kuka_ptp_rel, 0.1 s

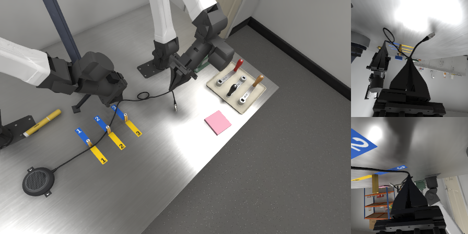R joints 76 0 139 -5 83 -6, 137 61 20, 6 72 -70, -100 9 0, 0. L joints -7 -24 138 67 39 -89, 228 214 86, 8 -77 -63, 99 13 -3, 2. Camera 504 -103 648, -28 40 -87, 61 78 16

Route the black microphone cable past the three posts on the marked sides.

R: PTP_REL {A1 -2.23, A2 -1.14, A3 -1.36, A4 2.40, A5 -2.43, A6 -1.76}
R: GRIP(0.1)
L: PTP_REL {A1 -0.51, A2 -0.81, A3 1.14, A4 0.00, A5 0.00, A6 -0.24}
L: GRIP(0.0)
